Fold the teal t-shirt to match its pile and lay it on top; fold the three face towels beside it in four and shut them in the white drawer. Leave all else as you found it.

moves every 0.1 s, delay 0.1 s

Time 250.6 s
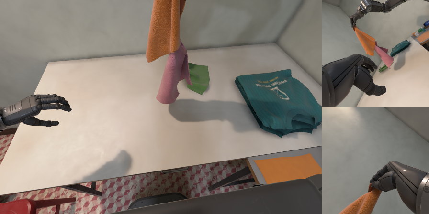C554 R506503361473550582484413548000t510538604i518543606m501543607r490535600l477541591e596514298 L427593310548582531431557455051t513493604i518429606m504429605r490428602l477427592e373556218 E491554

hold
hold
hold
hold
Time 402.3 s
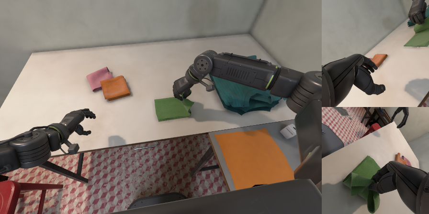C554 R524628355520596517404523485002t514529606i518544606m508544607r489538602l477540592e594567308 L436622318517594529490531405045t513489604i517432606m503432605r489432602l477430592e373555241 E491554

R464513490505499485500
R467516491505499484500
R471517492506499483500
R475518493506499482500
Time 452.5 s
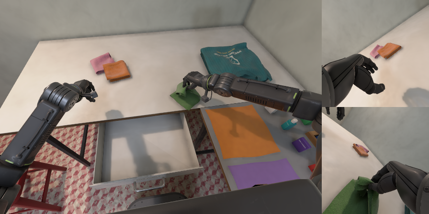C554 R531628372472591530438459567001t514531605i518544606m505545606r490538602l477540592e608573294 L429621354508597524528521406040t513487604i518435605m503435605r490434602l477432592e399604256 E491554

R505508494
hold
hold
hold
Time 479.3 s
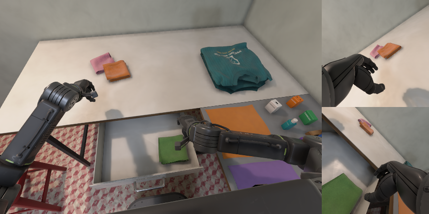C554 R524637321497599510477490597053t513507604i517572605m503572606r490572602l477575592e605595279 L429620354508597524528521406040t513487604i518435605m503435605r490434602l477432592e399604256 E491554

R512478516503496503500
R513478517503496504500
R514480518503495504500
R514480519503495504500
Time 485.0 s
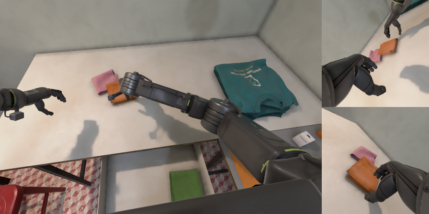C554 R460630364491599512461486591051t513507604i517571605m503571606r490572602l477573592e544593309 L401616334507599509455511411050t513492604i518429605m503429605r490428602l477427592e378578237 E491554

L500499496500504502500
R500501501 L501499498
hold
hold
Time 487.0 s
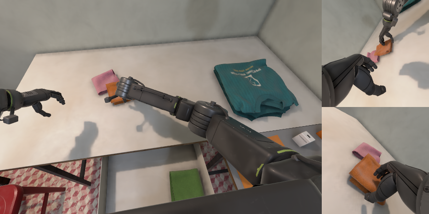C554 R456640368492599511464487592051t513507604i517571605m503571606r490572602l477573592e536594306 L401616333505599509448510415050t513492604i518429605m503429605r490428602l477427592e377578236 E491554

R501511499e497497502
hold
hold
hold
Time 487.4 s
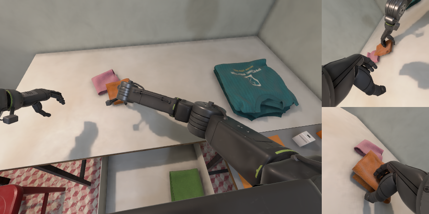C554 R456644368492599511464487593051t513507604i517571605m503571606r490572602l477573592e535594306 L401615333505599509448510415050t513492604i518429605m503429605r490428602l477427592e377577236 E491554

hold
R501500499
R501501499m500500499
hold
R501501499
R501501499
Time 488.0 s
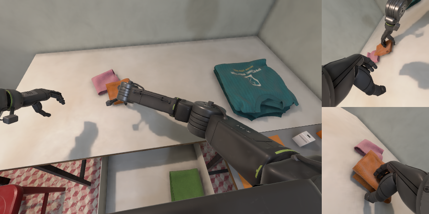C554 R456644368492599511464487593051t513507604i517571605m503571605r490572602l477573592e535594307 L401615333505599509448510415050t513492604i518429605m503429605r490428602l477427592e377577236 E491554

R501501500
R501502500
Rm500500501 L501499500
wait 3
Rt500503500i500497500m500497500r500497500l500497500
Rt500505500i500494500m500495500r500495500l500495500
Rr500495500l500495500
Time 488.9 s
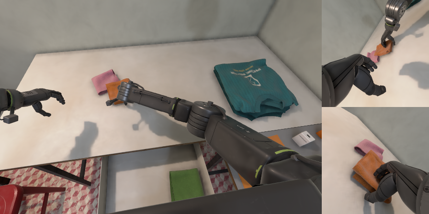C554 R456645368492599511464487593051t513507604i517571605m503571605r490571602l477573592e534594307 L401615333505599509448510415050t513492604i518429605m503429605r490428602l477427592e377578237 E491554

Rt500505500i500495500m500495500r500495500l500495500
Rt500505500i500495500m500495500r500495500l500495500 L501499499
Rt500505500i500495500m500495500r500495500l500495500
Rt500504500i500495500m500495500r500495500l500495500
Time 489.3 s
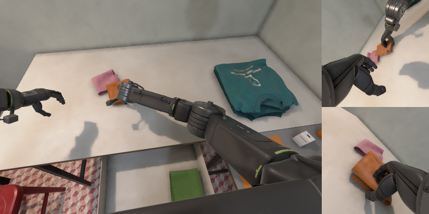C554 R456645368492599511464487592041t513512604i517566605m503566605r490565602l477566592e534594307 L401615333505599509448510415050t513492604i518429605m503429605r490428602l477427592e377578237 E491554

Rt500504500i500495500m500495500r500495500l500495500
Rt499504500i500495500r500495500l500495500
R501502498t499504500i500495500m500496500r500495500l499495500
Rt500504500i500495500m500496500r500495500l499495500
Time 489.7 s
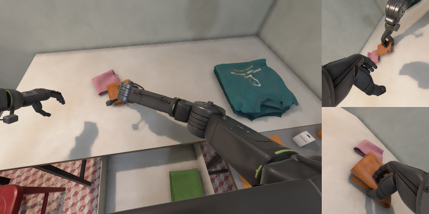C554 R456645368492599511464486592032t513516604i517561605m503561605r490560602l477559592e535594307 L401615333505599509448510415050t513492604i518429605m503429605r490428602l477427592e377578237 E491554

Rt500505500i500494500m500496501r500494500l500495500
Rt500505500i500494500m500496501r500494500l500495500
R502503499t500505500i500493500m500496501r500494500l500495500
Rt500505500i500492499m500495500r500494499l500495500
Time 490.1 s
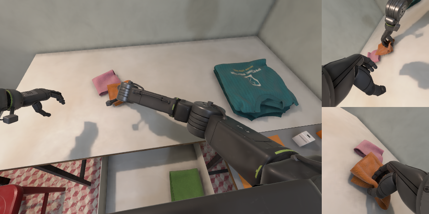C554 R456644368492599512464486592023t512521605i517558606m504557605r490554603l477553592e534594307 L401615333505599509448510415050t513492604i518429605m503429605r490428602l477427592e377578237 E491554

R502503499t500505500i500492499m500495500r500494499l500495500
Rt500505500i500492499m500495500r500494499l500495500
Rt500506499i500497499m500495500r500495500l500495500
R502503498t500508499m500495500r500495500l500495500
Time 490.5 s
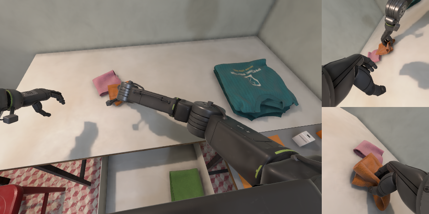C554 R456644369492599512464486592015t512524605i518553606m504552605r490548602l477547592e535594307 L401615333505599509448510415050t513492604i518429605m503429605r490428602l477427592e377578237 E491554

Rt500505499i500496499m500499500r500497500l500495500
R502503498t501514495i500490497m500497498r500499500l500503500
Rt503525490i499484495m500493497l500504500
Rt504531485i499482493m500490496
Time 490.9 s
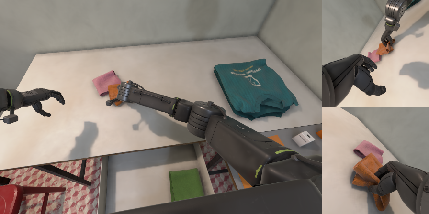C554 R456644368492599512464486592011t512528605i518550605m504552606r490544603l477542592e535594307 L401615333505599509448510415050t513492604i518429605m503429605r490428602l477427592e377578237 E491554

R501503499500500500500t503526487l500501500
R502503499
R502503499501500500500i499482493r500498499l500499500
R502502499501500501500t503525487m501491497
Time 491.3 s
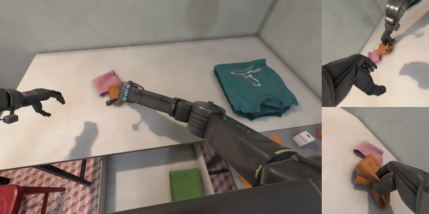C554 R456644368492599512464486592003t513534603i517549605m503550605r490545603l477546592e535594307 L401615333505599509448510415050t513492604i518429605m503429605r490428602l477427592e377578237 E491554

R502503499502500501500m501491496
R502503499i502482492m501491496r500498500l500499500
R502503499502500501500t505526486
R502503499502501501500
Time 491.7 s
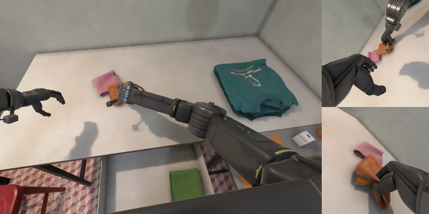C554 R456644368491599514464484592003t512534603i514549605m504549605r489544603l477545592e536594306 L401615333505599509448510415050t513492604i518429605m503429605r490428602l477427592e377578237 E491554

R502502499503501501500i501481492m500491496
R502502499503500501500
R502503499504500502500
R502503499504500502500
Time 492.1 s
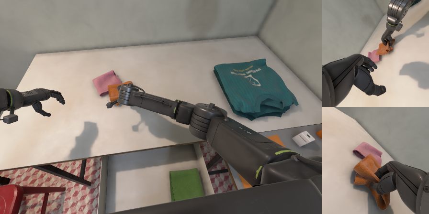C554 R456644368490598517465480591002t515534603i520549606m504549605r489544603l477544592e536595306 L401615333505599509448510415050t513492604i518429605m503429605r490428602l477427592e377578237 E491554

R501503498504500502500r500498499l500499500
R501502498504500502500i495482492
hold
R501503499502500501500
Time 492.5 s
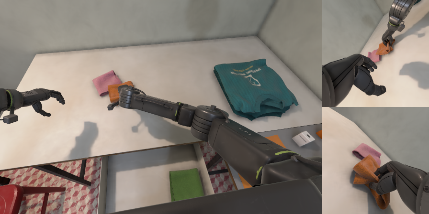C554 R456644368488597522465475590002t516534603i522548606m503549605r489543602l477544592e538597305 L401615333505599509448510415050t513492604i518429605m503429605r490428602l477427592e377578237 E491554

hold
R501502499i492483493
hold
Rt499527486
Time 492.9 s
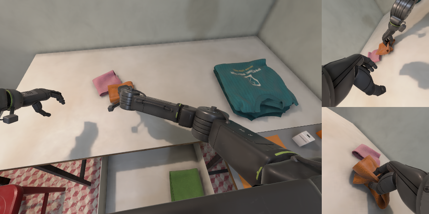C554 R456644368487596524465473590002t517533603i524548606m503548605r489543602l477543592e538597305 L401615333505599509448510415050t513492604i518429605m503429605r490428602l477427592e377578237 E491554

Rm500492496
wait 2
R502499496i493483492
R503497492499499500500
R506495487499498499500i494482492
R508493483499497499500
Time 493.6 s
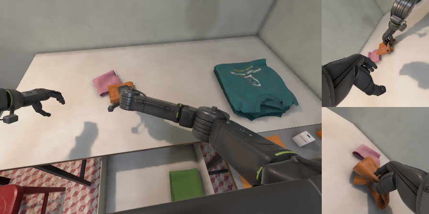C554 R456644367487596524465473590002t516534603i520549606m502548605r489543602l477543592e539598305 L401615333505599509448510415050t513492604i518429605m503429605r490428602l477427592e377578237 E491554

R509494479499495499500i498480491
R509496477499493500500t503526486
R509497477499491499500
R510498476499489499500
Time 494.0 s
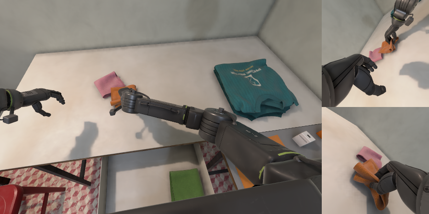C554 R458642361487597522460474588001t514534603i517550606m502547604r489542602l477543592e545599304 L401615333505599509448510415050t513492604i518429605m503429605r490428602l477427592e377578237 E491554

R511499476499487499500
R511499476499486499500e525497503
R510499479500487499500
R508499483500489499500
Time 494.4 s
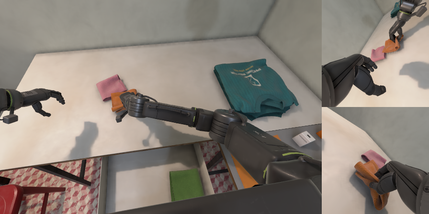C554 R461642353485597519448476582001t515534603i517550606m502547604r489542602l477543592e553600304 L401615333505599509448510415050t513492604i518429605m503429605r490428602l477427592e377578236 E491554

hold
R503500494
hold
hold
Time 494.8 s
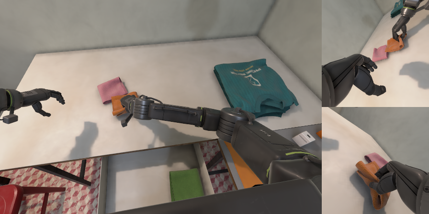C554 R463642349484597518440476576001t515535603i517550606m502547604r489542602l477543592e558599305 L401615333505599509448510415050t513492604i518429605m503429605r490428602l477427592e377578237 E491554

hold
hold
R503499495500497500500
R505499490500495500500
R510499484500492500500
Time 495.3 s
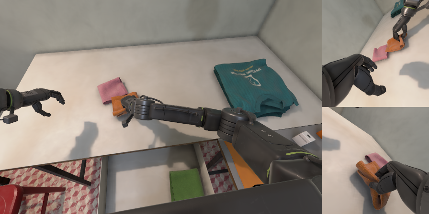C554 R464642348484597518439476576001t515535603i517550606m502547604r489542602l477543592e558599305 L401615333505599509448510415050t513492604i518429605m503429605r490428602l477427592e377578236 E491554

R513499480500489500500
R516499479500487499500
R518499480500486499500
R519499482500486499500
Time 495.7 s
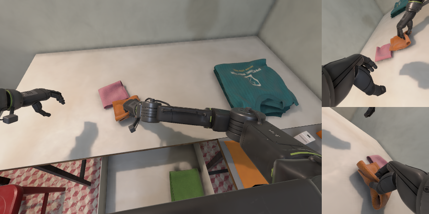C554 R467642342482597516430476567001t516535603i517550606m502547604r489542602l477543592e565599304 L401615333505599509448510415050t513492604i518429605m503429605r490428602l477427592e377578237 E491554

R519499485499485499500
R520499488499485499500
R521499491499484499500e524477508
R523500493499482499500e523473509
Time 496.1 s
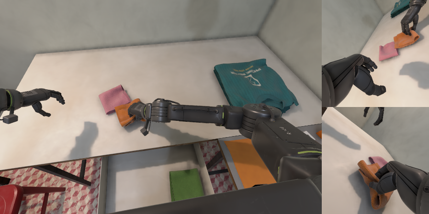C554 R474641337481597512419478554001t516535603i517550606m502547604r489542602l477543592e573595305 L401615333505599509448510415050t513492604i518429605m503429605r490428602l477427592e377578237 E491554

R524500495499481499500m501493497e522467511
R526500496499481500500e520463512
R527499497499481500500
R528499499499482500500r500499500l500499500
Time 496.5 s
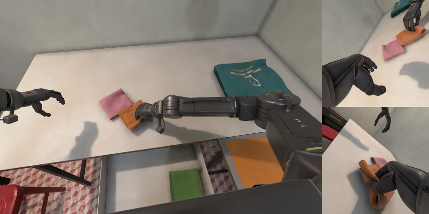C554 R481642335480598508409478535001t516535603i517550606m503546604r489542602l477543592e581585308 L401615333505599509448510415050t513492604i518429605m503429605r490428602l477427592e377578236 E491554

R528499501500483499500
R527499504500485499500e499450516
R526499507500487499500m501493497e503466508
R525499509500488500500e511494496
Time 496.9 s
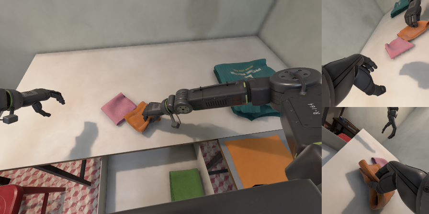C554 R490642335479598503404479516000t517535603i517550606m503546604r489541602l477543592e584570313 L401615333505599509448510415050t513492604i518429605m503429605r490428602l477427592e377578236 E491554

R524499508500487500500t500526486
R524499507500487501500
R524499508500487501500
R524499510500488501500i499479491
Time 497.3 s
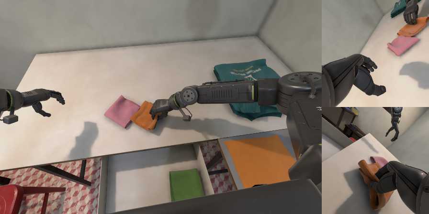C554 R498642338479598500402479503000t517535603i517550606m503546604r489541602l477542592e589570310 L401616333505599509448510415050t513492604i518429605m503429605r490428602l477427592e377578236 E491554

R523499511500489501500
R519499510500491500500
R515499508500494500500t499526486
R509499505
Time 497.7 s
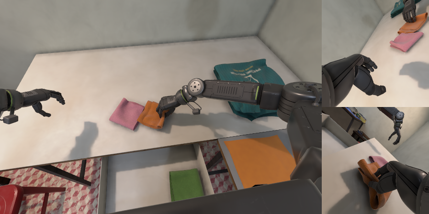C554 R505642342479598498403479491000t518535603i520550607m503546604r489541602l477542592e592575307 L401616333505599509448510415050t513492604i518429605m503429605r490428602l477427592e377578236 E491554

R505500502500498500500
hold
hold
hold
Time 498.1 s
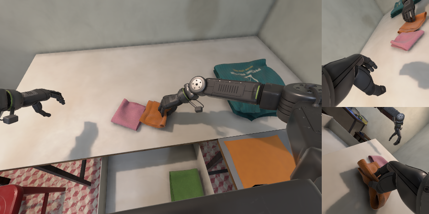C554 R507642343479598497403478489000t518535603i520550607m503546604r489541602l477542592e592576307 L401616333505599509448510415050t513492604i518429605m503429605r490428602l477427592e377578236 E491554

L506499501500504500500
L512499504501508500500
L520500507501513501500
L526501510501517501500
L530502511502519501500
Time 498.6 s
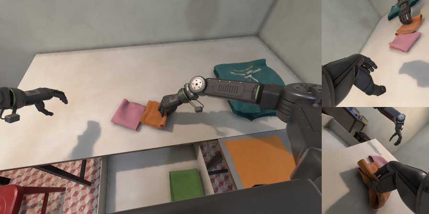C554 R507642343479598497403479489000t518535603i520550607m503546604r489541602l477542592e592576307 L404616334506599509442511419050t513492604i518429605m503429605r490428602l477427592e378580239 E491554

L531503512502520501500
L532503511502521501500
L532504510502521501500
L532505510502521501500
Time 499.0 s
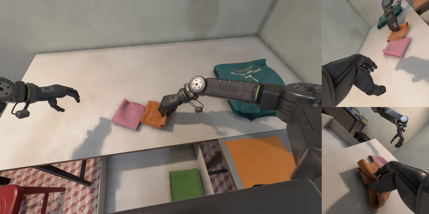C554 R507642343479598497403479489000t518535603i520550607m503546604r489541602l477542592e592576307 L414617338507599509425511435050t513492604i518429605m503429605r490428602l477427592e382585248 E491554

L532506509501520500500e514506529
L531507509501520500500e512501529
L531507508501520500500e511497529
L531507507501521499500e512496529
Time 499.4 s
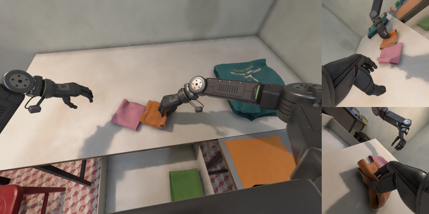C554 R507642343479598497403479489000t518535603i520550607m503546604r489541602l477542592e592576307 L424619341508599509411511455050t513492604i518429605m503429605r490428602l477427592e387588257 E491554

L531507507501521499500e513495529
L531509506501521499500e515495529
L531510506501520500500e517495529
L531511505500520500500e519495530
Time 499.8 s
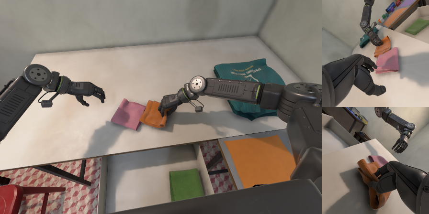C554 R507642343479598497403479489000t518535603i520550607m503546604r489541602l477542592e592575306 L435622344511599507403513479050t513492604i518429605m503429605r490428602l477427592e391586267 E491554

L531513505500520499500e521495531
L531514505500521499500e523494531
L530515505501520499500e525495530
L526513504501517499500e523495526
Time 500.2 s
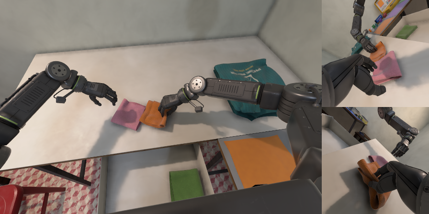C554 R507642342479598497403479489000t518535603i520550607m503546604r489541602l477542592e592575306 L445627346513599504401513502050t513492604i518429605m503429605r490428602l477427592e397584276 E491554

R500499499 L520510502500513499500e520497520
L512506501500508500500e513497513
hold
hold
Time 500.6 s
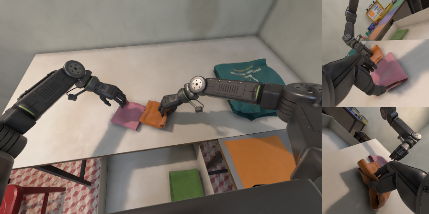C554 R507642342479598497403478489000t518535603i520550607m503546604r489541602l477542592e592575306 L453631347515599502403514519050t513492604i518429605m503429605r490428602l477427592e404583283 E491554

hold
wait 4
Rm501493497 L499500499
hold
hold
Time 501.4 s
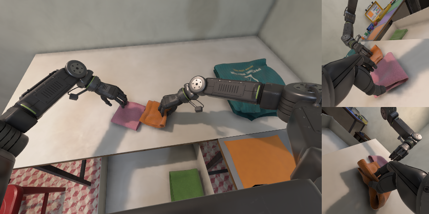C554 R507642342479598497403478489000t518535603i520550607m503546604r489541602l477542592e592575306 L453631347515599502403514520050t513492604i518429605m503429605r490428602l477427592e404583284 E491554

L500499499
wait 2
L501502499500501500500
L502506499
L503511499499502501500e506496506
L503515499499502501500e507495508
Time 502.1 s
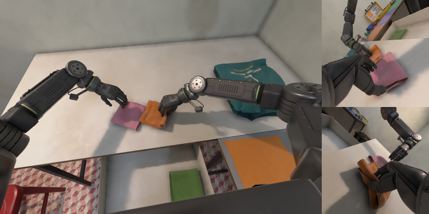C554 R507642342479598497403478489000t518535603i520550607m503545604r489541602l477542592e592575306 L453632348515599502403514521050t513492604i518429605m503429605r490428602l477427592e405583284 E491554

L502517500499502501500e508494509
L501518499e508497509
L500518499500501500500e508498507
L500518499e508501505
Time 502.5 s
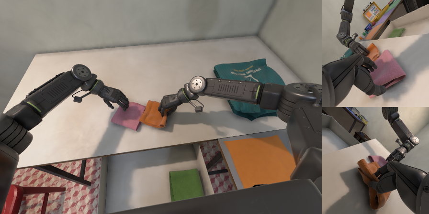C554 R507642342479598497403478489000t518535603i520550607m503545604r489541602l477542592e592575306 L454638348514599500404513523050t513492604i518429605m503429605r490428602l477427592e407581286 E491554

L500515499
L500512499
hold
hold
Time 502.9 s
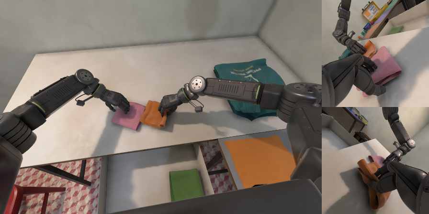C554 R507642342479598497403478489000t518535603i520550607m503545604r489541602l477542592e592575306 L454643348514599500404514523050t513492604i518429605m503429605r490428602l477427592e408582287 E491554

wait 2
L500500498
L500501498
L500502499
L501502499
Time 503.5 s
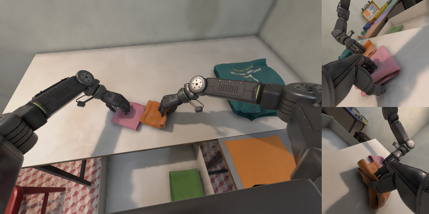C554 R507642342479598497403478489000t518535603i520550607m503545604r489541602l477542592e592575306 L454644348514599500404514523051t513492604i518429605m503429605r490428602l477427592e409583287 E491554

L501502499m501500500
L501503499i500499501
hold
L500502499
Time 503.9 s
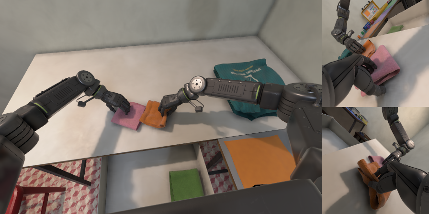C554 R507642343479598497403478489000t518535603i520550607m503545604r489541602l477542592e592575307 L454644348514599500404513523051t513493604i518429605m504429605r490428602l477427592e409583288 E491554

hold
Lt499500501m500499501
Li499500500
hold
Lt499500500
hold
Li500500499
Li500499499m500501500l500499500
Lt499496500i500504500m500505500r500505500l500504500
L500502498i500506501l500504500
Lm500505500r500505500
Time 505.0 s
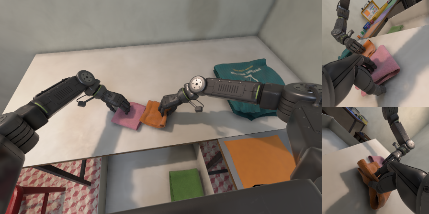C554 R507642343479598497403478489000t518535603i520550607m503545604r489541602l477542592e592576307 L454644348514599500404513523051t513493605i517429605m504430606r490429602l477428592e409583288 E491554

Lt500496500i500505500m500506500r500505500l500502499
Lt500496500i500505500m500506500r500505500l500503500
Lt500496500i500506500m500506500r500505500l500504500
Lt500495500i500506500m500506500r500505500l499505500
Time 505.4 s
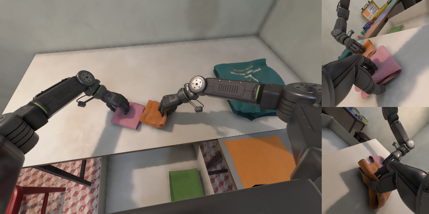C554 R507642343479598497403478489000t518535603i520550607m503545604r489541602l477542592e592576307 L454644348514599500404513523043t512490605i517434606m504435606r490436602l477432592e409583288 E491554

L499501499t500495500i500507500m500506500r500505500
L499502499t500495500i500508499m500506499r500505500l500504500
Lt500495500i500508499m500506499r500505500l500505500
Lt500495500i500508500m500506500r500505500l500505500
